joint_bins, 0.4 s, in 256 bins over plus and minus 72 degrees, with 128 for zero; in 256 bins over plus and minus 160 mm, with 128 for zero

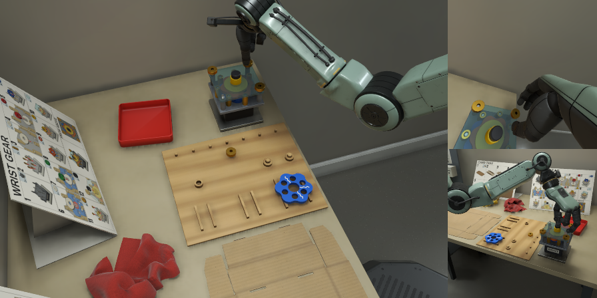R joints 4 34 81 -31 -93 52, 737 -146 1002, 0 0 -100, 44 -90 0, 38, tips 20 27 148, 31 84 150, 8 85 149, -13 49 80. Torso joints 720. Base. Camera 263 716 1786, 34 -53 -77, -85 -52 -2

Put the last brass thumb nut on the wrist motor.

125 118 146 139 132 104 86 128 128 128 128 128 128 128 128 128 128 128 128 128 128 128 128
